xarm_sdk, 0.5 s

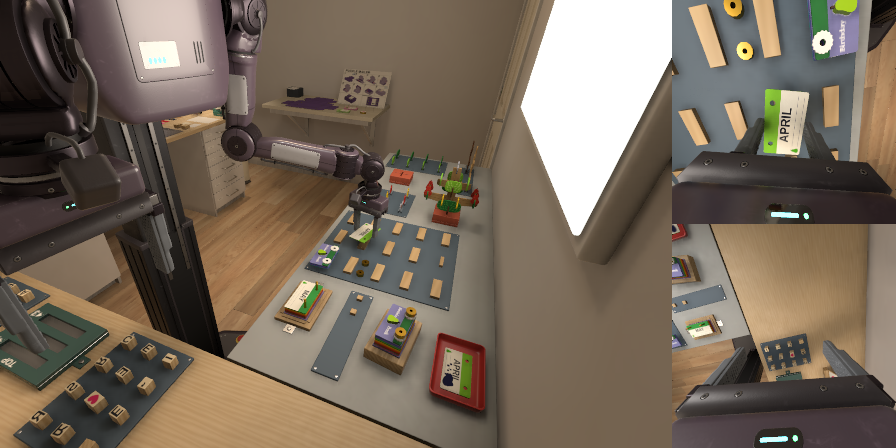R 399 -321 365, 0 0 -100, 0 -100 0, 110. L 365 374 50, 0 0 -100, -100 10 0, 56. Base. Camera 702 -410 595, -42 74 -53, 86 51 3
right.set_servo_cartesian([398.6, -321.3, 364.6, -179.9, 0.1, 0.0])
right.set_gripper_position(850)
left.set_servo_cartesian([364.9, 374.3, 50.2, -179.9, 0.0, -95.7])
left.set_gripper_position(429)
base.move(0.0, 0.0, 0.0)

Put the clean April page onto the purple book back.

right.set_servo_cartesian([398.7, -321.0, 364.6, -179.9, 0.1, 0.0])
left.set_servo_cartesian([364.4, 337.8, 74.4, -179.9, 0.0, -94.2])
left.set_gripper_position(413)
base.move(0.1, 0.0, 0.0)
